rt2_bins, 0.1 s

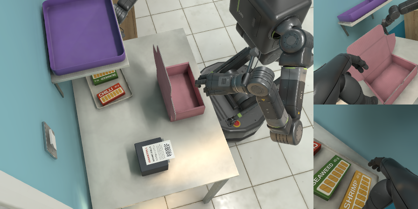R 703 -233 56, 12 13 -98, 99 -5 12, 96, tips 15 -22 118, 21 116 118, 4 116 119, -13 116 115, -27 111 98. L 398 214 252, 0 -31 -95, -84 52 -17, 67, tips 15 -6 124, 24 -88 126, 6 -88 125, -10 -40 66, -22 -39 60. Base. Camera 805 645 1249, -18 -40 -90, -90 43 -2

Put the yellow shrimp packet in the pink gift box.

0 128 129 121 128 134 129 0 128 128 128 128 128 128 128 128 128 128 128 128 128 128 128 128 128 128 128 128 128 77 128 128 128 128 128 128 128 128 128 128 128 128 128 128 128 128 128 128
